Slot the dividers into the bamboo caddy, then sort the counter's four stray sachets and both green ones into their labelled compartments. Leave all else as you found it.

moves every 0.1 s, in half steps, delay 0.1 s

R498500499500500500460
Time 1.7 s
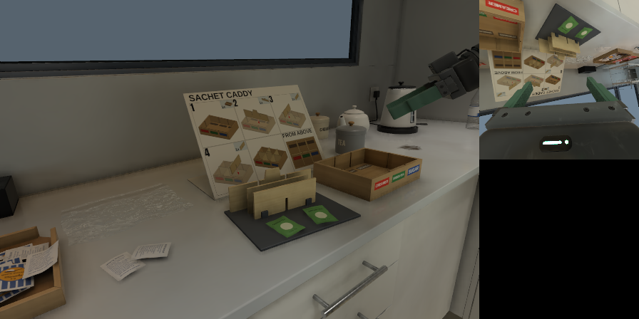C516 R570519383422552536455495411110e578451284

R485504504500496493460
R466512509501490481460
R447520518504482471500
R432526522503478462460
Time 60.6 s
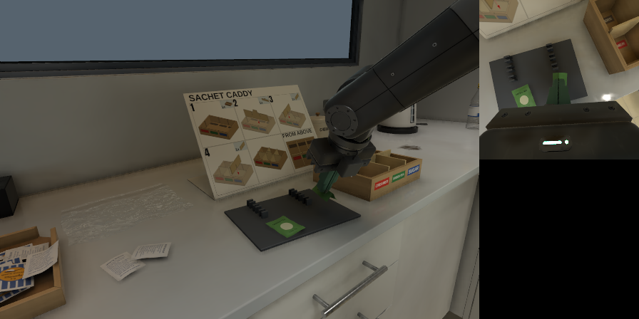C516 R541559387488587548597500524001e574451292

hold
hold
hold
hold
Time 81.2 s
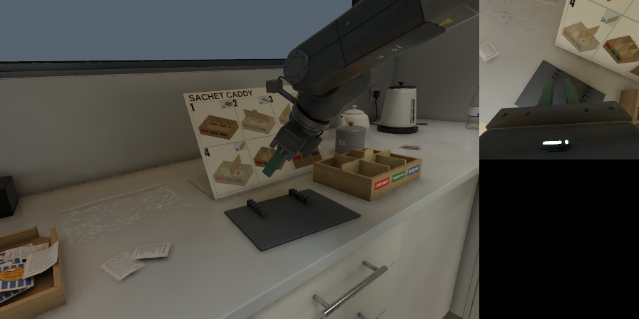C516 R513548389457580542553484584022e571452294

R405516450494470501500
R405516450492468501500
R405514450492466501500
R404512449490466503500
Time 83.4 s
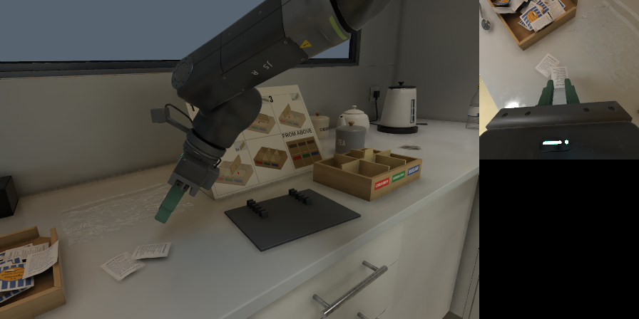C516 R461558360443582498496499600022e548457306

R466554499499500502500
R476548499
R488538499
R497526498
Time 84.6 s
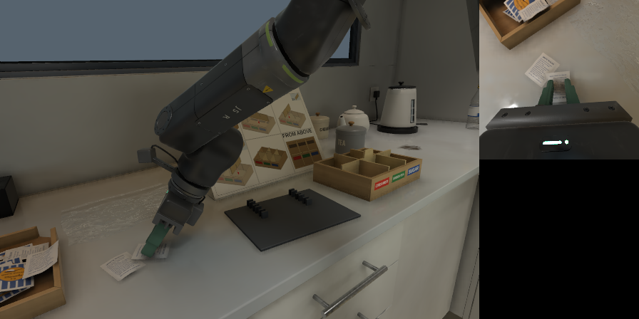C516 R453573360442582497496501600022e537463313

hold
hold
R501504498501500498497
hold
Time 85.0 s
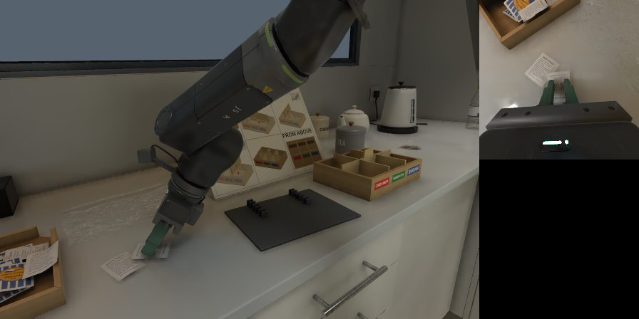C516 R453573360442582497496500600016e537463313

R502504497498500499497
hold
R503504500500500500497
hold
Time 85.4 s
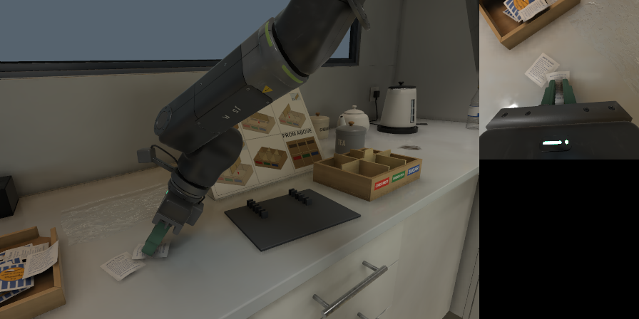C516 R453573360442582497496501600014e537463313

R501504498500500497497
hold
R501504498500500500497
hold
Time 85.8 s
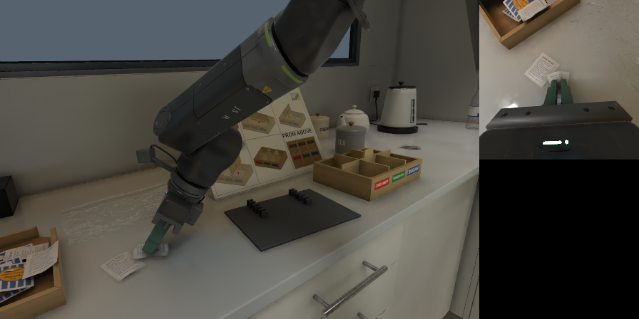C516 R453573360443582497496500600007e537463313

hold
R501502498
R504486498
R504468498
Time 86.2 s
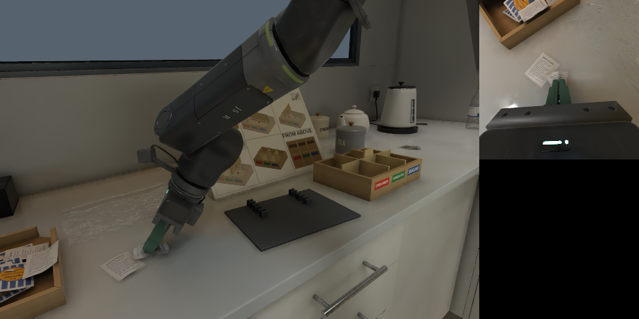C516 R453573360442582497496500600002e537463312

R509452502
R514448505
R515454506
R514466505
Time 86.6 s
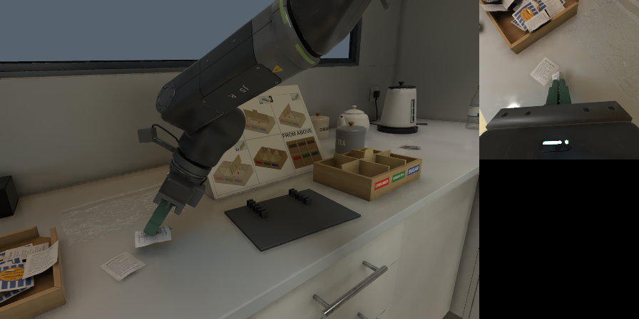C516 R455564361442582497496500600002e542460310

R509480502
hold
hold
R501500498
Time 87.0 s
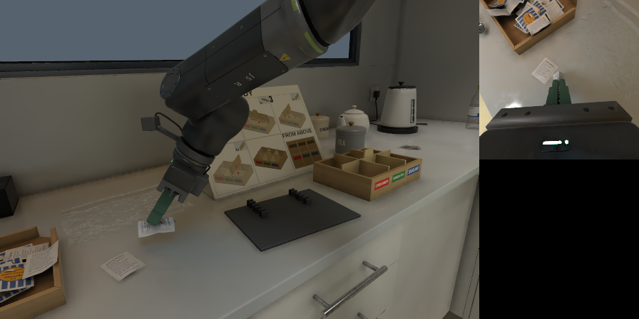C516 R457560362443582497496500600002e544459308

hold
R506498502500502500500
R527492510504508498500
R553486519508516496500
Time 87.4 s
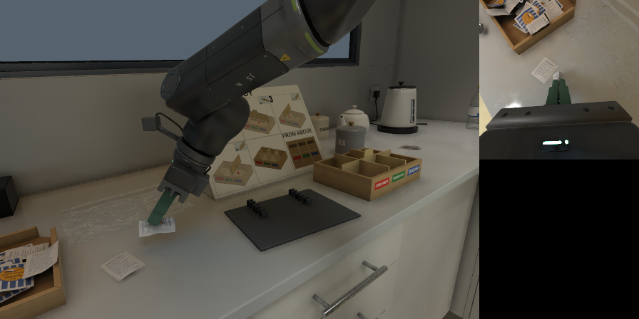C516 R457560363443582498497500600002e545459308

R577478527512526497500
R594476534512530497500
R600476539512530497500
R601478542512532497500
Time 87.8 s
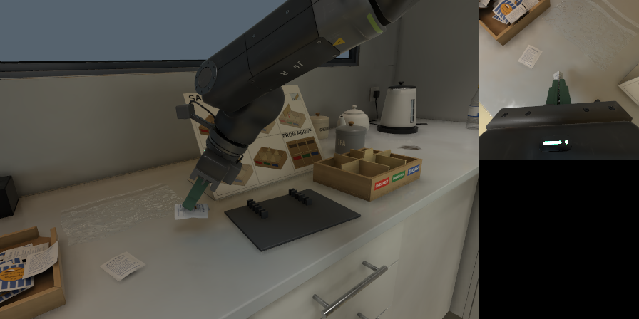C516 R475556369446583515515492598002e555455303

R601478542511532498500
R601478542510530497500
R601480542510528497500
R600480544508528499500
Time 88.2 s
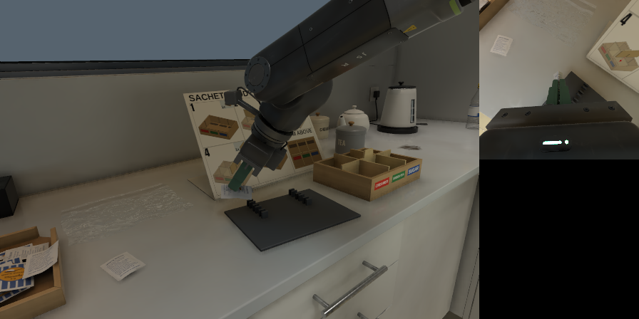C516 R496551379453582533537484592002e566452296

R601480545507526498500
R601482545507526498500
R601482545506526499500
R601484545504524501500
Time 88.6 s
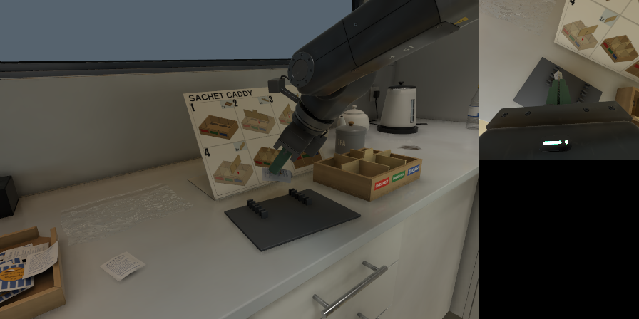C516 R518547389460580545553480582002e573451291

R601484545504522501500
R601484542503520500500
R602484540501520498500
R602484540500518500500
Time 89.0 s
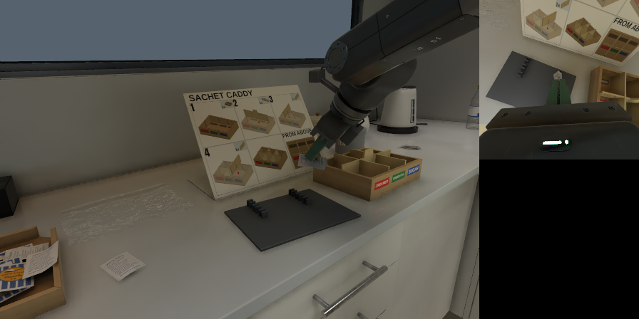C516 R539544398467579552566479573002e576451289

R600484539500516503500
R600486539499516502500
R600488539497516500500
R599492541498514503500
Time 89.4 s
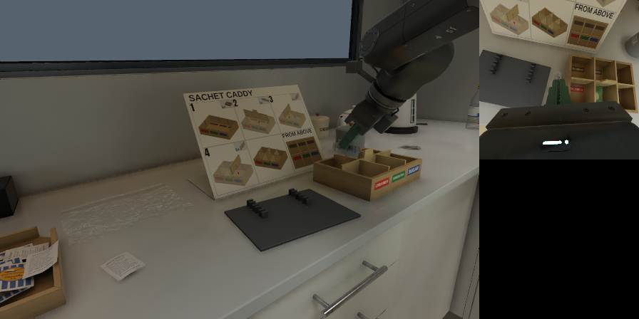C516 R561541407472578556574481564002e577451291

R596496546496512505500
R594502552495510504500
R591506555495510504500
R588508555494510505500
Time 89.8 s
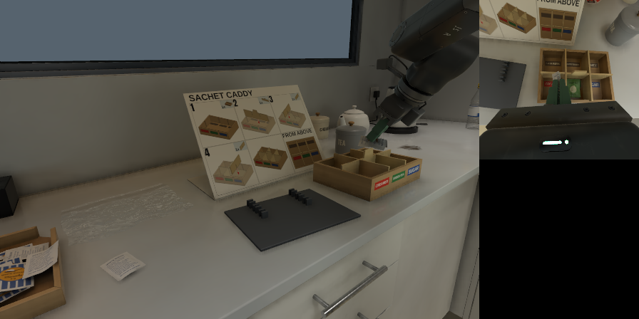C516 R582541418474579555580485559002e579452302

R583512559494508508500
R579516561493506510500
R578522560492504511500
R570532557492504511500
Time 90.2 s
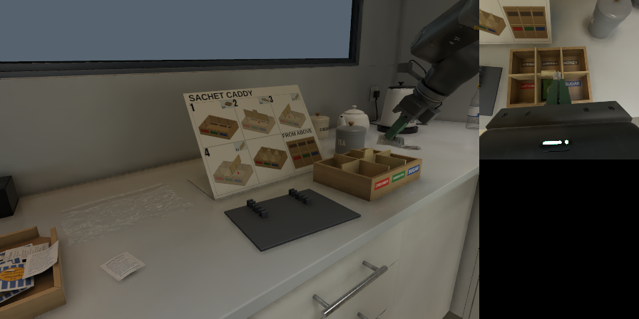C516 R600544431472581552583494555002e585457319

R543558536494504508500
R515580513
R502576501
R498562499
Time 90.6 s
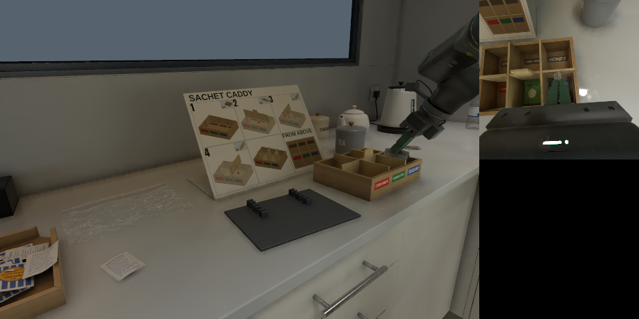C516 R608558438469581549584500554002e592464334

R500552497
R500542497
R498524499
R498506499
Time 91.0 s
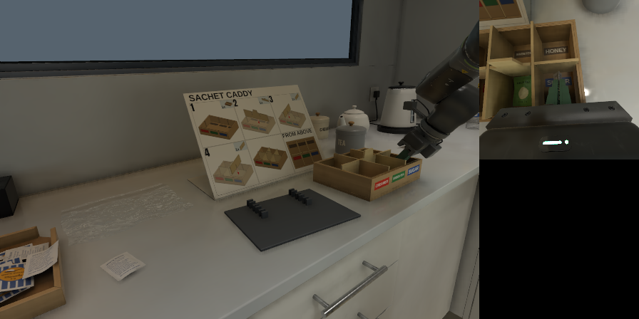C516 R608568438469581549585500553002e593467339

hold
hold
hold
hold
R497498498
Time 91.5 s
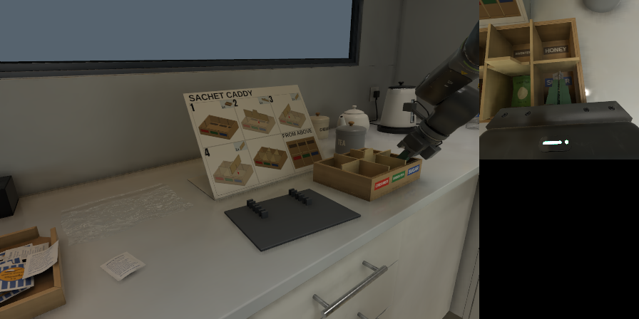C516 R608569438469581549585500553002e593467339

hold
R497498498
hold
hold
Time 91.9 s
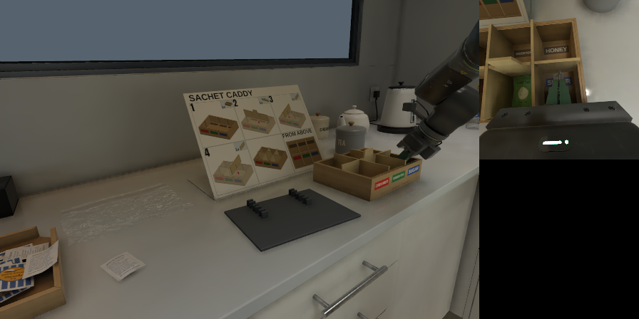C516 R608568438469581549585500553002e593467339

hold
hold
R498500499500500500520
hold
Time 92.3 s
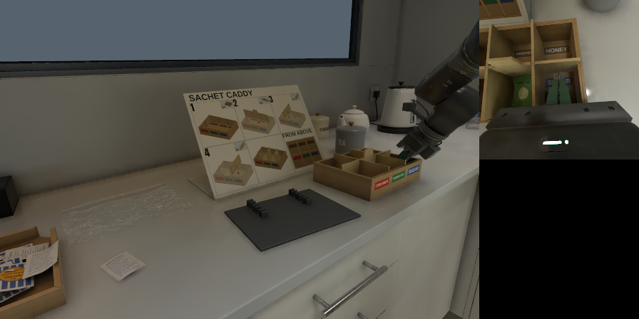C516 R608568438469581549585500553002e593467339

hold
hold
hold
hold
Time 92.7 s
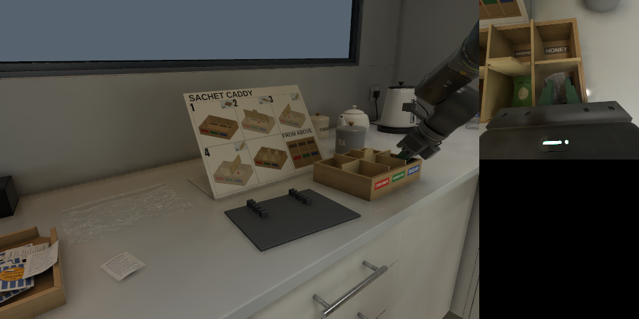C516 R608569438469581549585500553022e593467339

R498482499
R500456497
R496432495
R489418492
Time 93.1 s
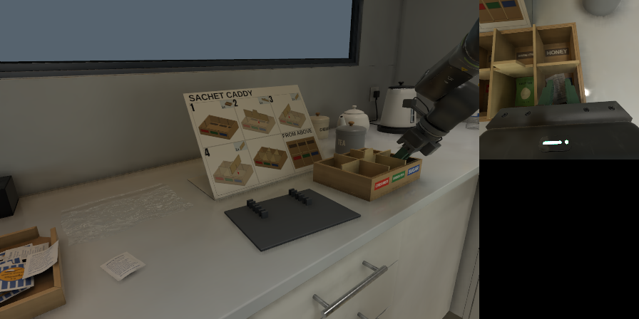C516 R608564438469581549584500554022e593466337

R467426478501500498500
R438452459505500496500
R417476444505500496500
R412486440505500496500
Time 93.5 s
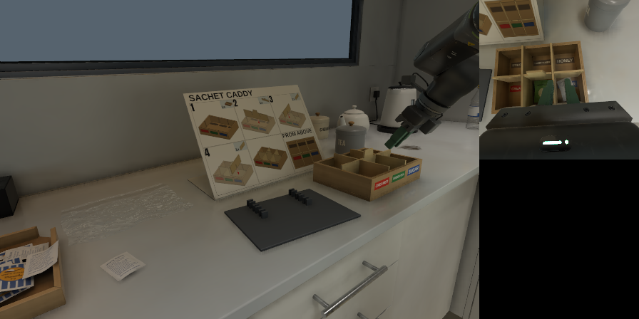C516 R601550433470581551585498553022e587459326

R411488442
R411490442501500498500
R411492442501498498500
R408494442503496500500
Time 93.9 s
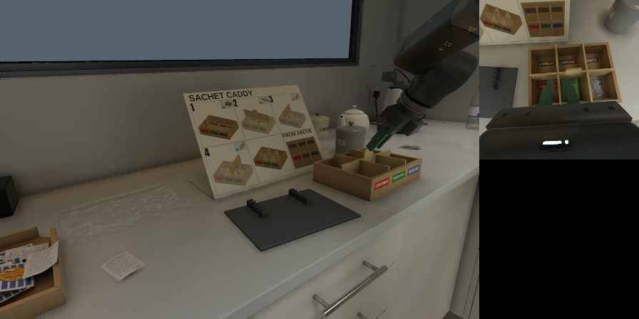C516 R582548420472580553585495553022e580454310

R407494444503496500500
R408496442
R408498442500496500500
R407498444500494503500
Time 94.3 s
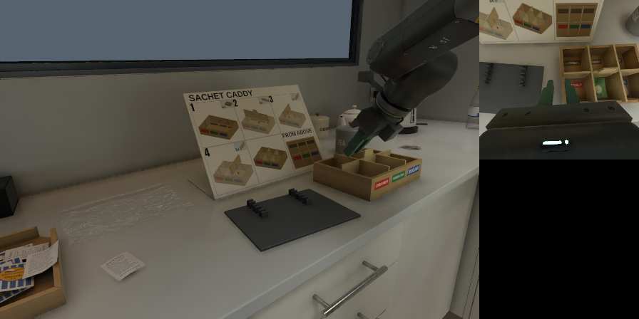C516 R562547408471579554584493555022e576452297

R408500447500494503500
R406502448499494502500
R404504449499494502500
R404506449500494503500
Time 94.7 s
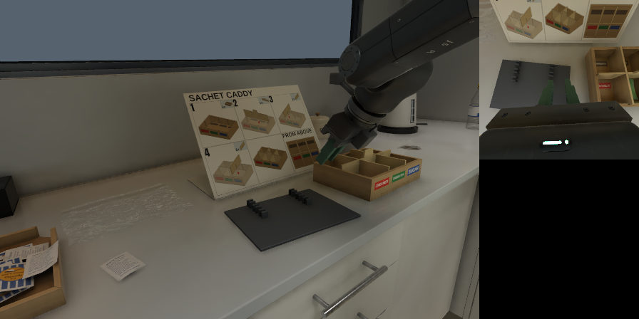C516 R545547398469579553582494557022e577451288

R404508449500492503500
R405508450499492502500
R404510452498492503500
R403512453498492503500
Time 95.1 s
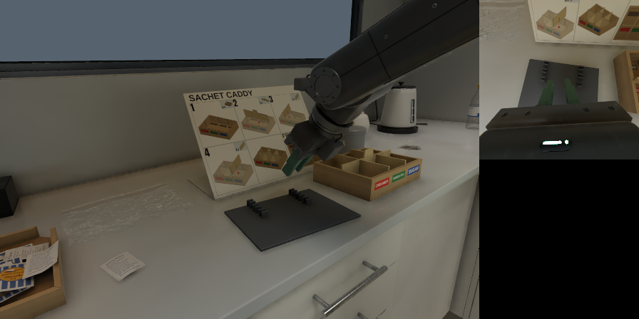C516 R521548385466579551579495562022e577451287

R403514453498492503500
R404514452498492503500
R404514452498492503500
R403514453499490502500
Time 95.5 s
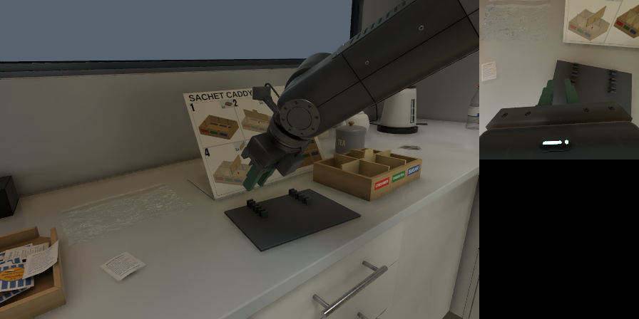C516 R501551374462579548575497566022e572451290

R403514453497490500500
R404512452497490500500
R405510450496492502500
R408510450497492500500
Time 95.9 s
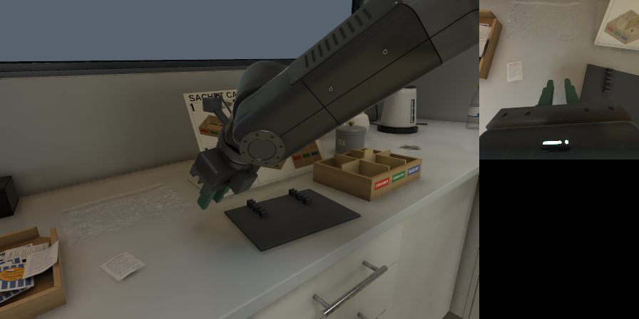C516 R480554364458580544571498571022e562452293

R410510451497490500500
R412508450497490500500
R423506456497492500500
R442506464498494499500
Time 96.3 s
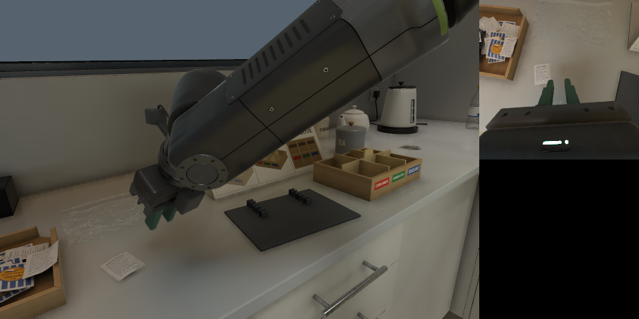C516 R460556352456580540566499575022e551455294

R462504477
R486500489
hold
hold
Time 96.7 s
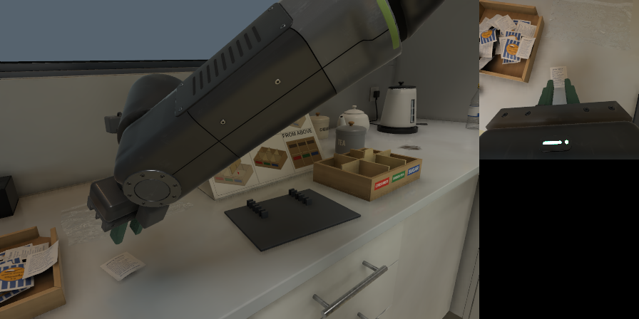C516 R451557347456581538564499577022e545457293

hold
hold
hold
R503498502
hold
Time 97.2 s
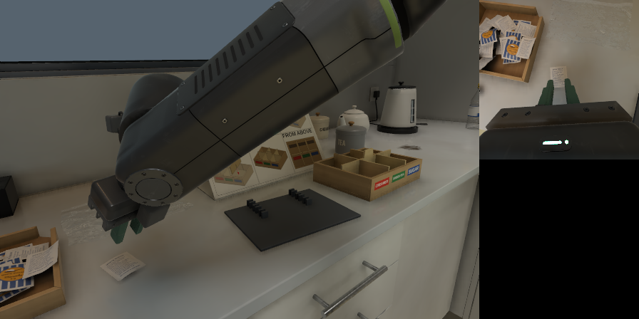C516 R451557347455581538564500577022e545457293

hold
hold
R492518507
R481536516
R472552521499500502500
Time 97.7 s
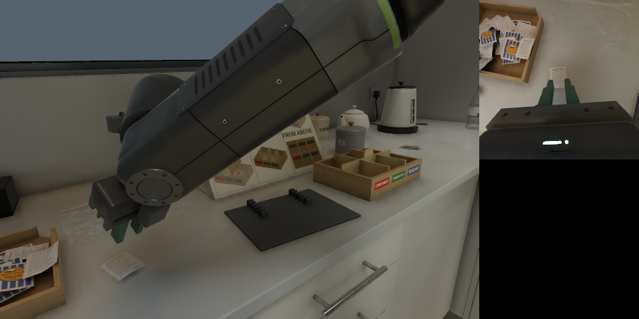C516 R451558348455581538564500577022e544457294

R470554520
R479548515
R490538507
R498528503
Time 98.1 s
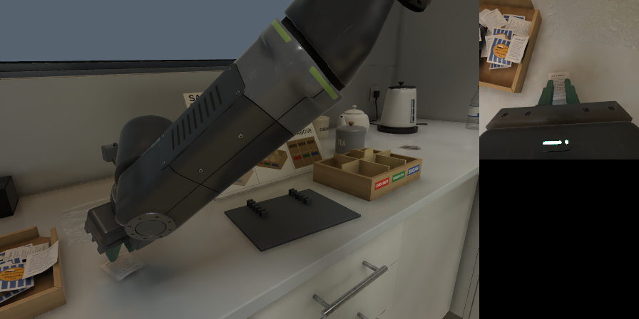C516 R444569352455581538564500577022e532462298

R502520501
R501510498
hold
hold
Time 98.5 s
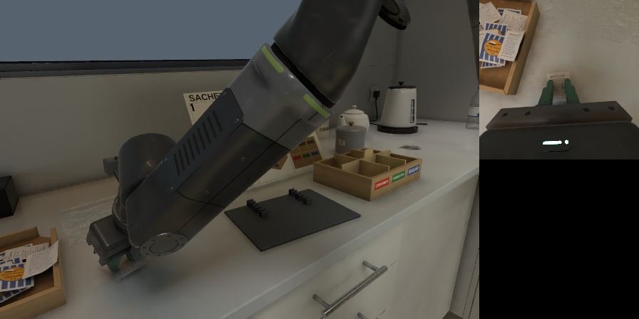C516 R444573352454581538564500577022e529464300

R501506498498498499497
hold
hold
hold
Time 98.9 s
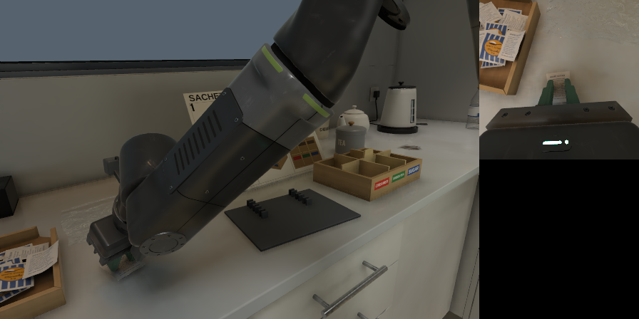C516 R444573352454581537564500577022e530464300

hold
R503506500498500499497
hold
R503506500500502500497
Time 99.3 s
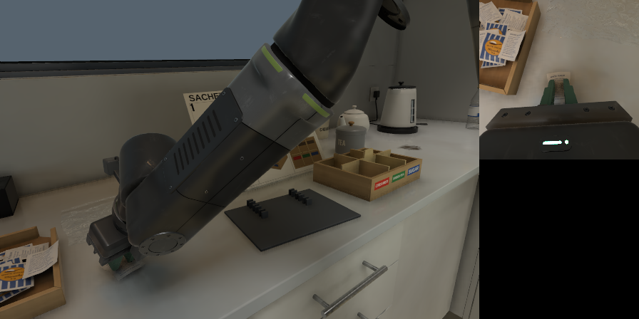C516 R444573352454581537563501577016e530464300

hold
R504506498498500499497
hold
R501506498498500499497
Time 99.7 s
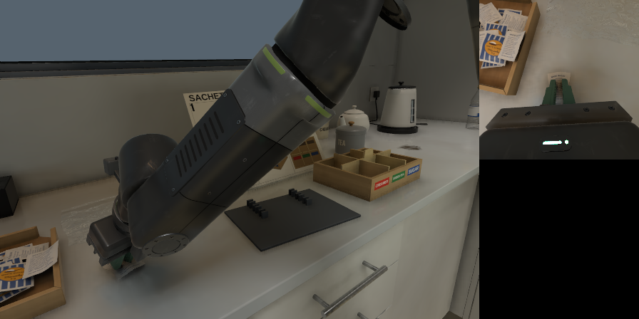C516 R444573352454580538564501577011e530464300

hold
R503506500500500497497
hold
hold
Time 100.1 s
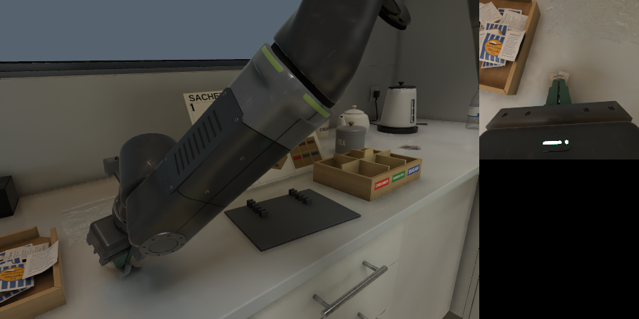C516 R444573352454581537564500577002e530464300

R503502500500500500500
R503480500
R504452498
R511424488
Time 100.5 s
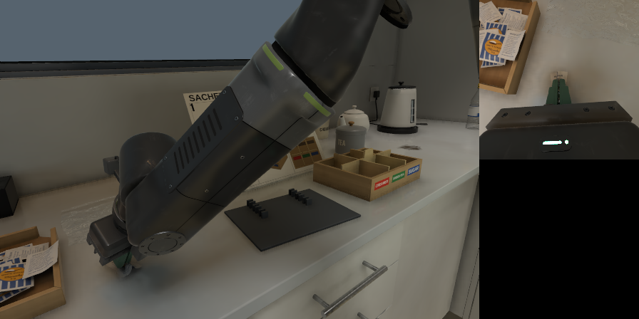C516 R444573352454581537564500577002e531463299

R522414477
R531414468
R535424466
R531442471
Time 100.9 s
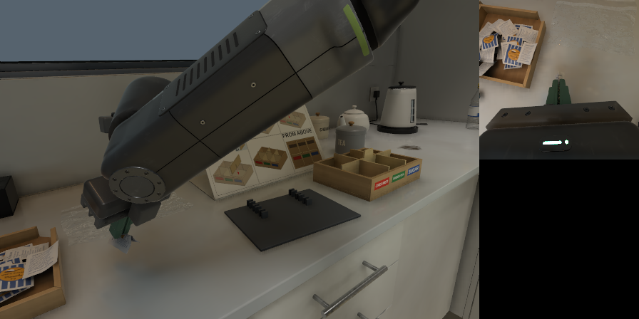C516 R447557349454581537564500577002e544457294

R524458478
R512478487
hold
R502500501
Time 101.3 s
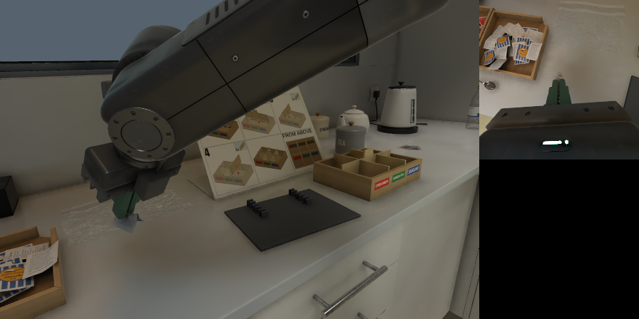C516 R453545343454581537564500577002e554454290

hold
hold
B498496500
B495489500
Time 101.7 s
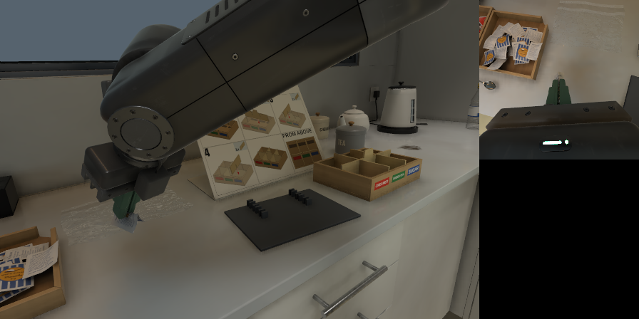C516 R453546343454581537564500577002e554454290

B492481500
B488474500
B485467500
B482460500
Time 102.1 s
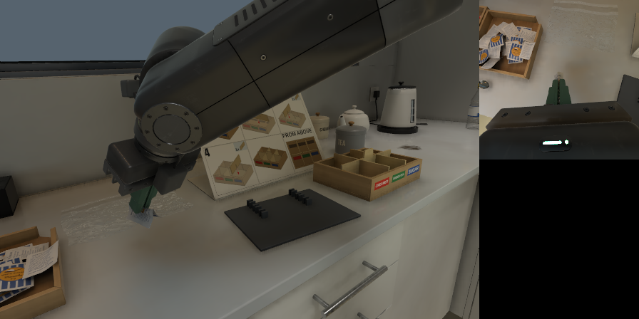C516 R459546348455581537564500577002e560454295

B480454500
B477450500
B475445499
B474441499
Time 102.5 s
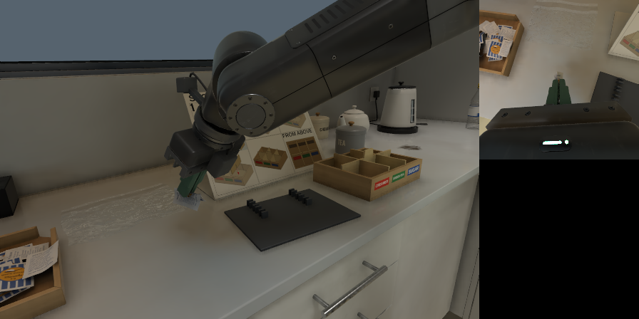C516 R476546361455581537564500577002e577454308

B473438500
B472437500
B471436500
B471436500
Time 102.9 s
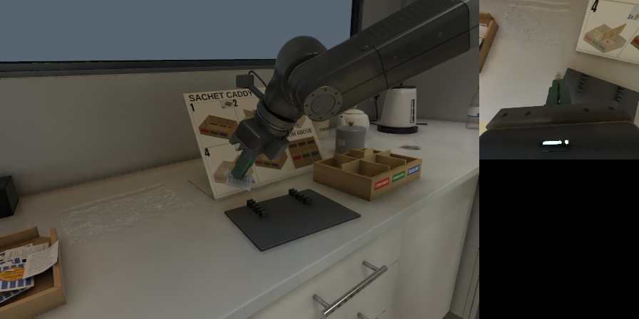C516 R499546380455581537564500577002e599454326

B471436500
B472438500
B474442500
B476446500
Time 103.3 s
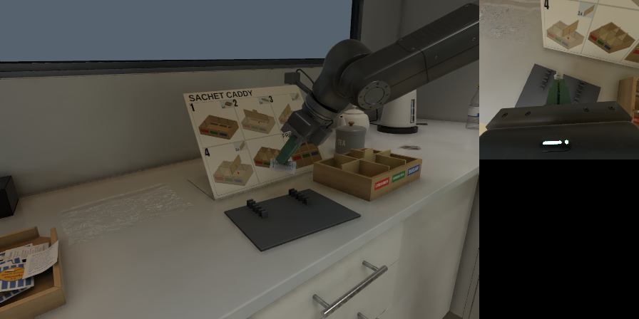C516 R523546398454581537564500577002e623454345

B478450499
B480455499
B482461500
B485468500
